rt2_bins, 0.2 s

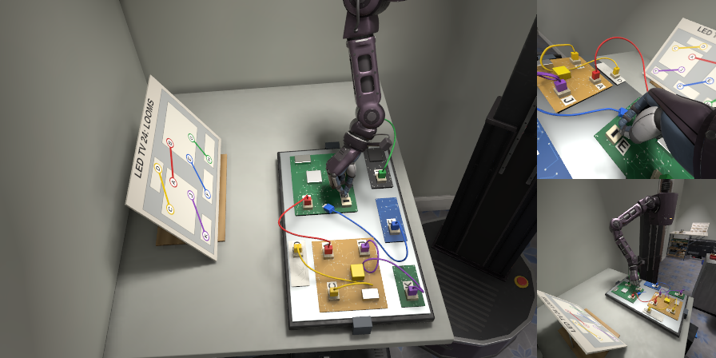R 351 -350 95, 18 30 -94, 82 -57 -3, 0, tips 8 35 103, 15 43 104, 5 37 59, -8 35 52, -18 33 47. Base. Camera 1019 -71 1040, -50 -38 -78, -55 83 -6

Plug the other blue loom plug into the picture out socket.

0 130 128 132 111 120 142 223 128 126 128 128 130 128 128 128 128 128 128 129 128 128 129 128 128 128
